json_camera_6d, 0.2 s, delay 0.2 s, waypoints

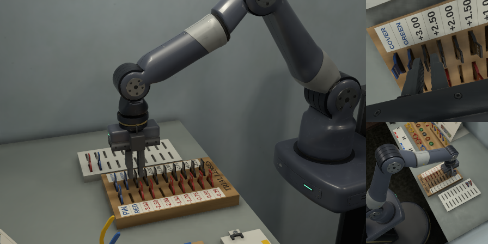R -112 117 1066, 0 91 41, 95 -13 29, 13. Camera 609, 0 -91 -41
{"arm": {"position": [-0.112, 0.117, 1.066], "rotation": [-0.319, -0.386, 0.866, 0.948, -0.127, 0.292], "gripper": 0.013}}

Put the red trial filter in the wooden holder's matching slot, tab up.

{"arm": {"position": [-0.112, 0.104, 1.060], "rotation": [-0.318, -0.387, 0.866, 0.948, -0.130, 0.290], "gripper": 0.013}}
